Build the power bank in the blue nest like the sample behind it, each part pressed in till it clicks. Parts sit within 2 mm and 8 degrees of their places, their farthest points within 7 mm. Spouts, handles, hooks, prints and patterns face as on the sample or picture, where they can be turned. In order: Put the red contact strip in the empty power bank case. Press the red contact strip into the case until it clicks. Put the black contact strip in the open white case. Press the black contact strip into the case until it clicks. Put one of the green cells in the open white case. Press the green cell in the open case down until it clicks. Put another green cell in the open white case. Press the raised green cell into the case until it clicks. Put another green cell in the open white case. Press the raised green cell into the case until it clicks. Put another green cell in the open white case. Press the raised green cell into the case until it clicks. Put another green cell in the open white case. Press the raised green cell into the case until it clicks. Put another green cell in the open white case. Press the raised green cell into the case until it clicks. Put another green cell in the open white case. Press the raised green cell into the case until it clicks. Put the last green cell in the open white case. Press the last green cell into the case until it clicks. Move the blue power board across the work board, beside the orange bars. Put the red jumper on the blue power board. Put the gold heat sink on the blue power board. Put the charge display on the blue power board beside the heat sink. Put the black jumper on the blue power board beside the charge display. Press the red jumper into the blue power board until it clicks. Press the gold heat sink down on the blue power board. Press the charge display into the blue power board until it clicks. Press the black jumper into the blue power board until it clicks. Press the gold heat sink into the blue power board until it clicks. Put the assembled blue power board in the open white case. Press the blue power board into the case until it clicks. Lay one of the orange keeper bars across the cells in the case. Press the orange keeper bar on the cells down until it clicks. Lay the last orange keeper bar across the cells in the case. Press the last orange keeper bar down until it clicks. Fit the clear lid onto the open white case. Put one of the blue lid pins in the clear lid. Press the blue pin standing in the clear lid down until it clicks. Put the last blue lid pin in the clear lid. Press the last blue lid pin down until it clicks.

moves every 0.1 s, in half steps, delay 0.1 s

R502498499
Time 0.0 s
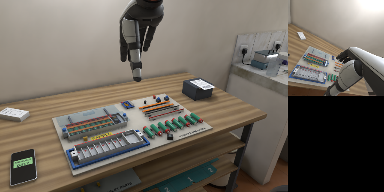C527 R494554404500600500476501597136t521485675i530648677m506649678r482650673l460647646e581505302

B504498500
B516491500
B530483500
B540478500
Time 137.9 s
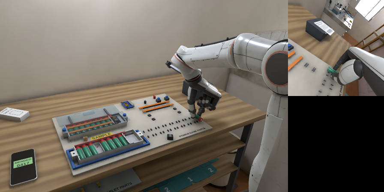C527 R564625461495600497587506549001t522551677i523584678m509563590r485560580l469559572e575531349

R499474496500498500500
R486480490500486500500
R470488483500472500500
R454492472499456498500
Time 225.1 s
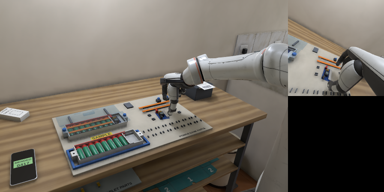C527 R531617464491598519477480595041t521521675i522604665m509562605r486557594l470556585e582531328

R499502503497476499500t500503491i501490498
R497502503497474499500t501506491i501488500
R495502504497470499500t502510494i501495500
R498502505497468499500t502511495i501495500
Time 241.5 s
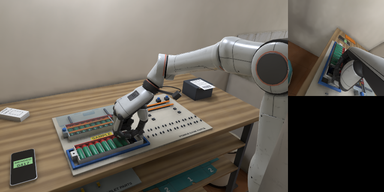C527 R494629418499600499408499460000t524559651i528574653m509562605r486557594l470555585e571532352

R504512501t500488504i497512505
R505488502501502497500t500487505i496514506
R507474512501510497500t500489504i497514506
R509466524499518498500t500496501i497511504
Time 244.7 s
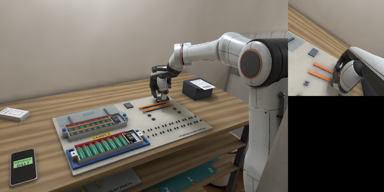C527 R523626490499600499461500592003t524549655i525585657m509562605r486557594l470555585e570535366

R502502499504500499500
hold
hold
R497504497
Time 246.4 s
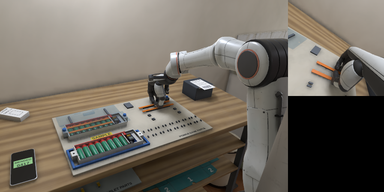C527 R520632489499600501461499592000t524554655i526579657m509562605r486557594l470555585e569536367

Rt500499500i500499499l500500499
Rt501502498i501497497m500500497r500500497l500501497
Rm500500495r500500496l501500496
R502498499t500504498i500496498r500500496l501501496
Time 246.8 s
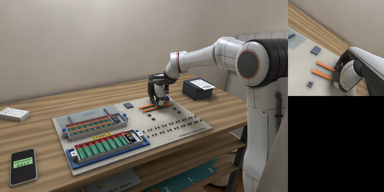C527 R520632489499600501461499592000t525553655i527577656m509562602r486557591l470556582e569536367

Ri500497499m500500495r500500496l501501496
Rm500500496r500500496l501501496
Ri500498500m500500496r500501496
Rm500500496r500501496l500501497
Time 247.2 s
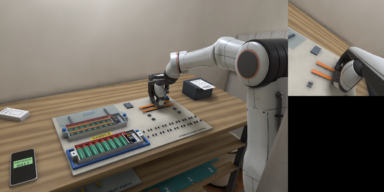C527 R520632490499600501461499592000t524553655i526577656m509562597r486557587l470557578e569536367

R501496497
R501492497m500501496r500501497l500501498
R497482492
R489470481r500502498
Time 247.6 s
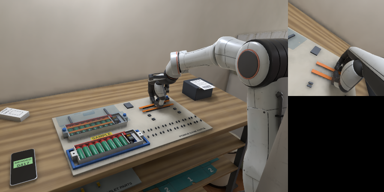C527 R520631489499600501461499592000t524553655i526577657m509563592r486558583l469558575e569536366

R474464456
R456470426
R443478406
R438484399
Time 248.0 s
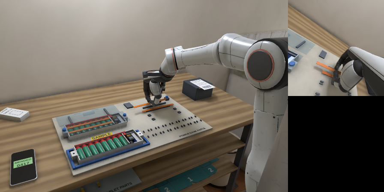C527 R513625477499600502462498592000t524553655i526577657m509563591r486560582l469558575e570533358

R435488396
R434490394
R435492396
R434494394496500499500
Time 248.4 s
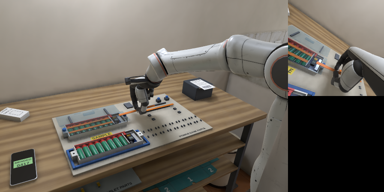C527 R499623455500600503462497592000t524553655i526577657m509563591r486560582l469558575e574531345

R434496394
R434498394
R433502392
R434502394
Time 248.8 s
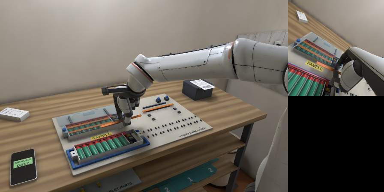C527 R484622432500600502462498593000t524553655i526577657m509563591r486560582l469558575e578531339

R441508402
R449512417
R464516441
R480516469
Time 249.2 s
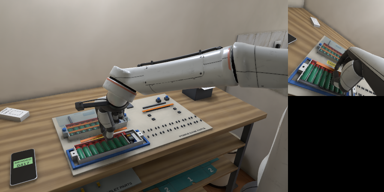C527 R472624412500600502462498593000t524553655i526577657m509563591r486560582l469558575e578531338

R493514486
R499506496
Rt501505497l500500499
hold
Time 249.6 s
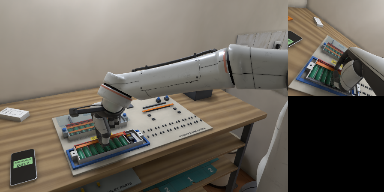C527 R470626410500600501462499592000t524553655i526577657m509563591r486560582l469558575e577531339

hold
R503504501497500503500
R503508501495502504500
R503508501497502503500
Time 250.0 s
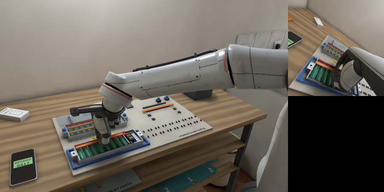C527 R470627410499600500462500593000t524553654i526578657m509563591r486560581l469558574e577531339

R500506500
R501504497503500503500
R501504497505500502500
R503504497505500502500
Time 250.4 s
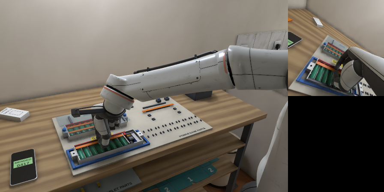C527 R469628410497600501463498593000t524553654i526578657m509563591r486560581l469558574e577531339

R505504496505500502500
R504504494505500502500
R505504496505500502500
R503502501
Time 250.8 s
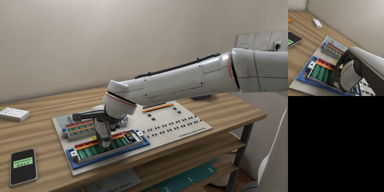C527 R470629409495600504463494593000t524553654i526578657m509563591r486560581l469558574e579531338

R501502504
R501500502
hold
R502500499
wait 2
Rt501503499
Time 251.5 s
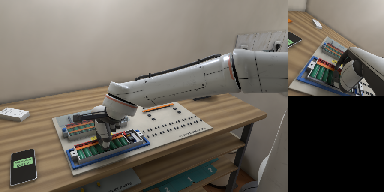C527 R470629409494600505463493593000t524553654i526578657m509563591r486560581l469558574e579531338

Rt500501500i500499500
Rt500499500i500501500
Rt500498500i500502500
Rt500498500i500503500
Rt500497500i499504500
Ri499504501
Rt500499500i499504501
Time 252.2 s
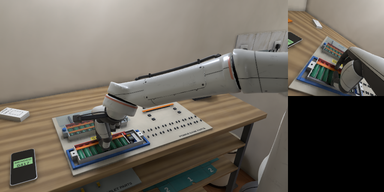C527 R470629409494600505463493593000t524550654i526580656m509563591r486560581l469558574e579531338

Rt500501500
R501492502i499504501
R501486502500506500500t501503500i500499501m499499514r500497512l501497511
R501486502495534498500t501505501i501496501
R502494499491562493500i501495500
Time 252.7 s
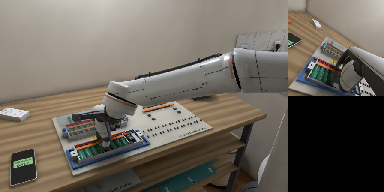C527 R470627409495600505464493593000t524551654i525583657m509562595r486558585l469557577e579531338

R501500497491578493500t500504500i500494499
R501502497492582495500t500504500m500500501
R501504497497556497500t500504500i500496500
R501506497499520496500t500500499i500498499
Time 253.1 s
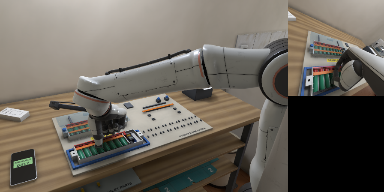C527 R470627409499600500518500598000t524556655i526576657m509562605r486557593l470555585e564532343

R502504499499504498500t500501498i501496498m500500498r500501498l500501498
R503504501t500502498m500500496r500500496l501500496
Rm500500495r500500496l501501496
Rm500500496r500500496l501501496
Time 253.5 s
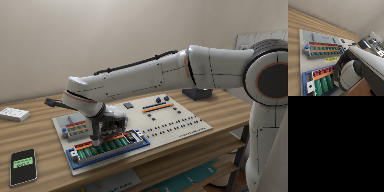C527 R470628408500600500527500596000t524557654i527575656m509562603r486557591l470556583e560533344

Rm500500496r499501497l500501497
hold
Rr500501499
R502508499r500501499
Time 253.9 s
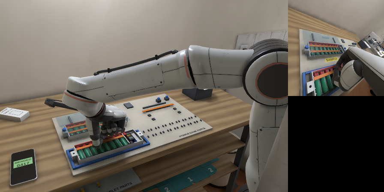C527 R470628408500600500527500596000t524557654i527574656m509562598r486558587l470557578e560533344

R502514499t500502500
R501520497t501503499i501497499
R501526497t502512495i502489495
R501530497t503519490i503482490m500501498r500501498l500501498
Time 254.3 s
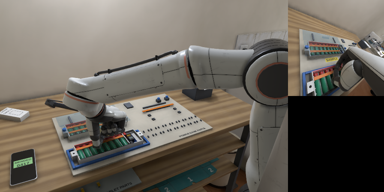C527 R470628409500600500527500596000t524557653i527574655m509562597r486558586l470557578e560533344

R502534499t504521489i503481489m500500496r500501496l500501497
R504536499t504520490m500500496l501501497
Ri503482491m500500496r500501496l500501497
Rm500501497
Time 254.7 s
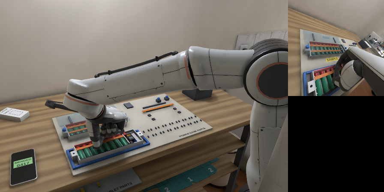C527 R470629408499600501527500596000t523558652i528573653m509562594r486559583l469558575e560533344

Rm500501497r499502498l500501498
R504532499m500501498
R504514499t504515494i502487494m500500501r500500501l501499501
R506492500t502506499i500497499m500497505r500497505l500499502
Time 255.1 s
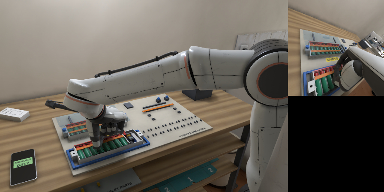C527 R470629408499600501527500596000t523558652i527573653m509563590r486561580l469559573e560533344

R516482514499496498500t501493502i498510503m500499509r500499508l502496508
R527478535500492500500t501491501i498511502m500500509r500499506l501497509
R546484558500486500500t501491501m500500506
R561488576502480499500m500500503r500500503l500501504
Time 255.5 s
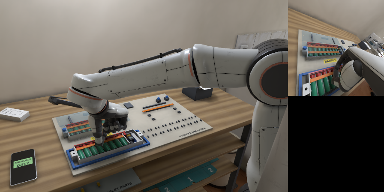C527 R473626412500600500524500597000t524553654i526581656m509562599r486559588l470555580e563532344

R569490586502478499500m500500503r500500503l501500502
R573490591503478501500m500500503r500500503
R574492594503476501500m500500503r500499502
R574494594503476501500m500501502r500499502
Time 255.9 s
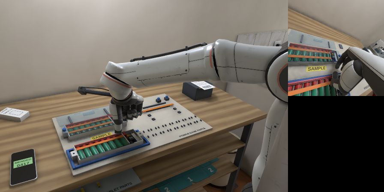C527 R489624432500600499505501600003t524548654i526584657m509561603r486558592l470555584e574531342

R577496596503476501500r500499502
R576496594504478501500
R575496596504478501500
R574496594504476501500
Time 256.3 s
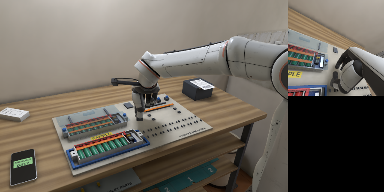C527 R505624453500600499487501599004t524548654i526584657m509562605r486557594l470555584e575531344

R574498592504476501500
R573500591504478501500
R566504582503482501500
R558506573503484501500
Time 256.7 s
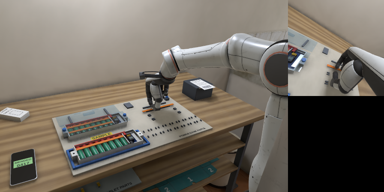C527 R520624473500600499469501595004t525548654i526584657m509562605r486557594l470555584e573532353

R539510550504488501500
R523512528504494501500
R510508509503498501500
hold
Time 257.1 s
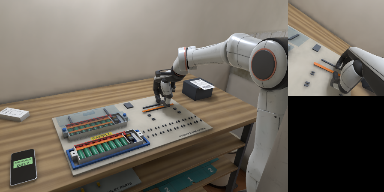C527 R527626483500600500462500592004t525548654i526584657m509562605r486557594l470555584e573533358

hold
hold
hold
R495506498
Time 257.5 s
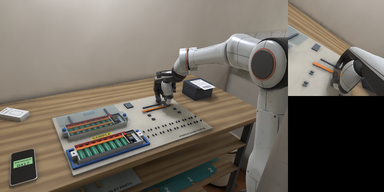C527 R527627483499600501462499592004t525548654i526584657m509562605r486557594l470555584e573533358

R490512495
R489516493
R491514493
R494514496
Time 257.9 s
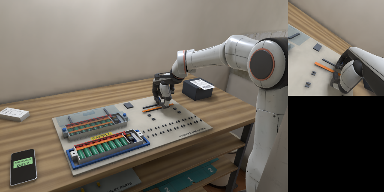C527 R525630482499600501462499592004t525548654i526584657m509562605r486557594l470555584e572533359

R497512499
R501508497
R501502497
hold
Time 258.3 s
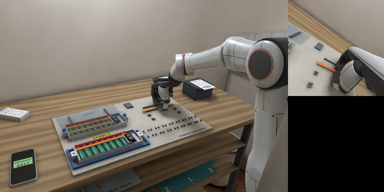C527 R524632482499600501462499592004t525548654i526584657m509562605r486557594l470555584e572534360

Rt500503500i500497500
Rt500505500i500495500
R502500499i500495500
Rt500503500i501495500
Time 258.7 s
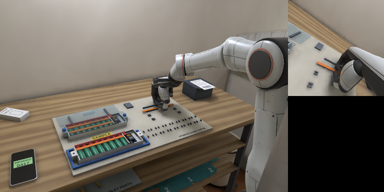C527 R524632482499600501462499592000t525553654i526580657m509562605r486557594l470555584e572534360

Rt500503500i501495500
Rt500498500i500498500
Rt500501499i500498498r500500499
Rt500503498i500497497m500500495r500500496l500500497
Rl501500496
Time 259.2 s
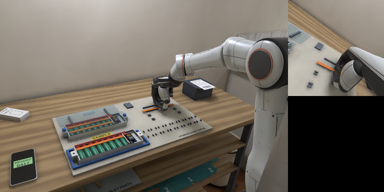C527 R524632482499600501462499592000t524552654i526578657m509562605r486557593l470555584e572534360

Rt501505498m500500495r500500496
Rm500500496r500500496l501501496
Rm500500496r500500496
Rt501504498m500500496r500501496l500501497
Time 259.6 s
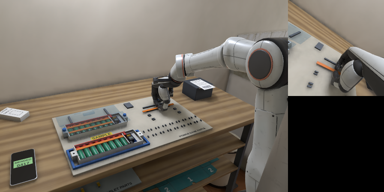C527 R524632482499600501462499592000t524552655i526578656m509562598r486557588l470556580e572534360

Ri501496499m500500496r500501496l500501497
R501494497m500500496
R501490496m500501497r499501498l500501498
R491480482
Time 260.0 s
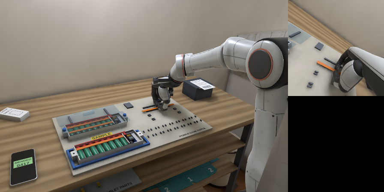C527 R524632482499600501462499592000t525553654i526578657m510562593r486558583l470557575e572534360

R478472463r499502499l500501499
R462472437
R449478417
R440484405
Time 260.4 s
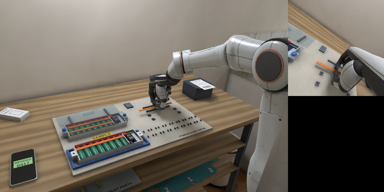C527 R518627472499600501462498592000t525553654i526578657m510563592r485560582l469558574e574532349

R437486397
R437490395
R437492395
R434494394
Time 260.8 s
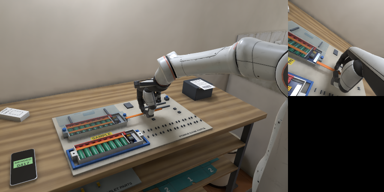C527 R506624453499600502462498592000t525553654i526578657m510563592r485560582l469558574e578531339

R434494394
R435496396496498499500
R437498395
R437500395
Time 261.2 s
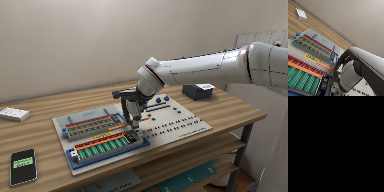C527 R492623430500600502462498592000t525553654i526578657m510563592r485560582l469558574e584531334

R438502399
R445506412
R455510427
R471514455
